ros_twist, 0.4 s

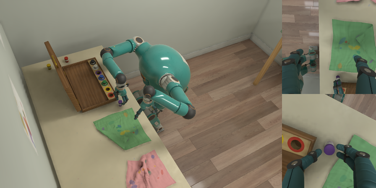R 439 150 56, 1 -1 -100, -43 90 -1, 37, tips 0 -27 145, 12 27 146, -12 27 146. L 368 389 157, -1 0 -100, 100 -1 -1, 126, tips 0 75 145, 12 -74 147, -12 -74 147. Base. Camera 940 1166 1554, -35 -52 -78, -88 47 8

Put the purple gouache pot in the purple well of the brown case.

right_twist: {linear: {x: 0.000, y: 0.000, z: -0.036}, angular: {x: 0.00, y: 0.00, z: 0.00}}
right_gripper: {position: 0.024}
right_thumb: {thumb_x: 0.000, thumb_y: 0.014, thumb_z: 0.001}
right_index: {index_x: 0.000, index_y: -0.015, index_z: 0.001}
right_middle: {middle_x: 0.000, middle_y: -0.015, middle_z: 0.001}
left_twist: {linear: {x: 0.000, y: 0.000, z: 0.000}, angular: {x: 0.00, y: 0.00, z: 0.00}}
left_gripper: {position: 0.126}
left_thumb: {thumb_x: 0.000, thumb_y: 0.000, thumb_z: 0.000}
left_index: {index_x: 0.000, index_y: 0.000, index_z: 0.000}
left_middle: {middle_x: 0.000, middle_y: 0.000, middle_z: 0.000}
cmd_vel: {linear: {x: 0.000, y: 0.000}, angular: {z: 0.000}}
